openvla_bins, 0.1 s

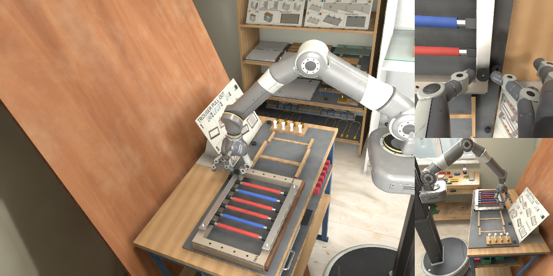R 127 137 1715, 8 80 59, -88 -22 41, 27, tips 0 -27 176, 30 95 176, 0 23 178, -30 98 175. Base. Camera 2060, -12 -81 -58

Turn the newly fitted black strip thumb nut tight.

128 128 127 126 115 119 50 128 127 128 128 137 122 128 129 128 128 136 123 128 128 128
